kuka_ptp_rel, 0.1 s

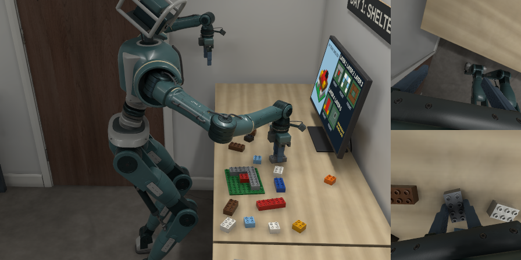R joints 67 49 -74 85 -105 87 29, 511 -301 20, 0 -1 -100, 8 -100 1, 31. L joints 100 89 -83 120 99 -104 33, 332 398 202, 1 0 -100, 0 -100 0, 110. Torso joints 351. Base. Camera 3 -1720 934, 11 87 -47, 99 -13 -1

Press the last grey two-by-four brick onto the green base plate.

R: PTP_REL {A1 0.13, A2 0.05, A3 0.06, A4 0.10, A5 0.08, A6 0.18, A7 0.02}
R: GRIP(0.0)
